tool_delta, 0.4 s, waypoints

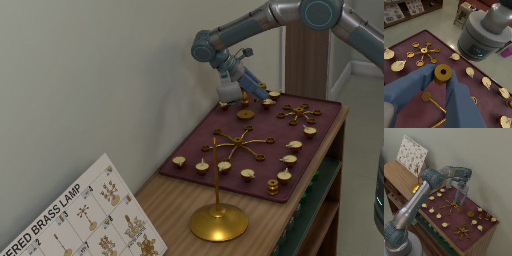R 163 957 1780, 70 72 0, 0 0 -100, 26. Base. Camera 1961, -3 51 86, 100 6 0

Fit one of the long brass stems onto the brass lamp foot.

R521626453461501538474 B500500500
